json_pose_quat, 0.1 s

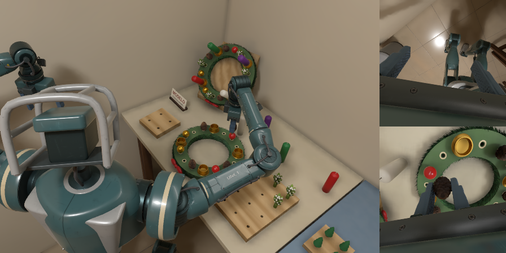R 508 -368 932, -2 0 -100, -100 9 2, 29. L 302 286 1083, 0 0 -100, 0 -100 0, 110. Base. Camera -351 -334 1716, 72 12 -68, 19 -98 2
{"right": {"position": [0.508, -0.368, 0.932], "rotation": [0.007, 0.676, -0.737, -0.005], "gripper": 0.029}, "left": {"position": [0.302, 0.286, 1.083], "rotation": [0.000, -1.000, 0.000, 0.000], "gripper": 0.110}, "base": [0.000, 0.000, 0.000]}

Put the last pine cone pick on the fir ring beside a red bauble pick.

{"right": {"position": [0.549, -0.345, 0.916], "rotation": [0.004, 0.676, -0.737, -0.003], "gripper": 0.027}, "left": {"position": [0.302, 0.286, 1.084]}}
